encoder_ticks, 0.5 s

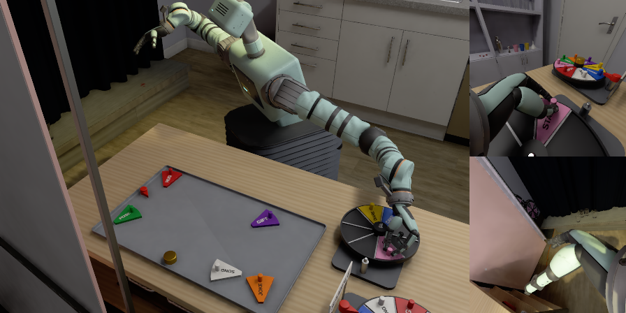R joints 3 91 57 140 -127 89 -67, 470 -287 211, 61 68 -42, 58 -74 -34, 81, tips 13 -10 103, 18 89 104, 3 90 105. L joints -32 52 80 81 77 -65 87, 188 852 59, 70 19 -68, 28 -96 2, 2, tips 13 -29 104, 13 -49 105, 6 -37 54. Torso joints 89. Base. Camera 824 1358 881, -33 -74 -59, -91 42 -2
2086,3084,2698,3640,606,3064,1291,81,13,-10,103,18,89,104,3,90,105,1682,2641,2956,2973,2929,1312,3039,2,13,-29,104,13,-49,105,6,-37,54,89,0,0,2048

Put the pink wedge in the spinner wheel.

2087,3085,2698,3640,606,3064,1292,81,13,-10,103,18,89,104,3,90,105,1718,2678,2980,2857,3169,1277,2722,0,14,-36,102,14,-42,103,6,-38,54,89,0,0,2048
